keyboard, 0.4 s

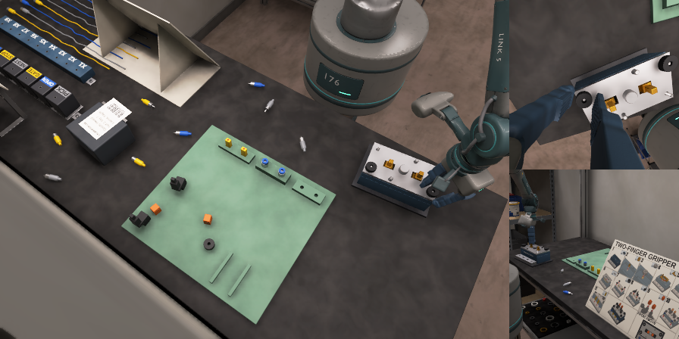R 389 723 362, -5 99 13, -40 -13 91, 33. Base. Camera 810, -1 87 49, 100 1 0

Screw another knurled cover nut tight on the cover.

> a3 f2 s6 q25 x33
